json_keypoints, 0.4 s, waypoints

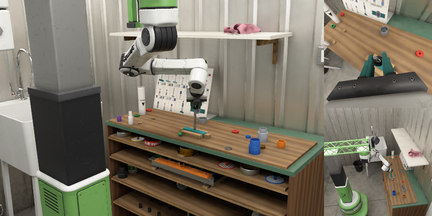R 693 110 169, 54 46 -71, 65 -76 0, 25. Base. Camera -636 -907 607, 70 66 -26, 68 -73 -3
{"arm": {"points": [628.3, 54.2, 253.4, 677.8, 126.8, 168.7, 707.3, 92.6, 168.6]}, "base": [0.0, 0.0, 0.000]}

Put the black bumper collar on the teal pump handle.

{"arm": {"points": [628.8, 53.5, 245.6, 686.6, 116.6, 160.9, 699.6, 101.4, 160.9]}, "base": [0.2, 0.1, 0.000]}
